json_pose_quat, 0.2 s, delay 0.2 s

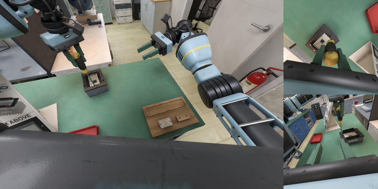R 565 27 246, -45 85 -26, 88 47 0, 50. L 501 302 236, 0 0 -100, -89 46 0, 33. Base. Head 4 55. Camera 162 5 490, 58 4 -82, 6 -100 0
{"right": {"position": [0.565, 0.027, 0.246], "rotation": [0.522, -0.408, -0.679, -0.315], "gripper": 0.050}, "left": {"position": [0.501, 0.302, 0.236], "rotation": [0.000, 0.520, -0.854, -0.003], "gripper": 0.033}, "base": [0.000, 0.000, 0.000], "head": [0.065, 0.956]}

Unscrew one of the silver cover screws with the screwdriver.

{"right": {"position": [0.566, 0.027, 0.247], "rotation": [0.522, -0.407, -0.680, -0.316]}, "left": {"position": [0.499, 0.301, 0.234], "rotation": [0.000, 0.846, -0.533, -0.002], "gripper": 0.000}, "head": [0.063, 0.954]}
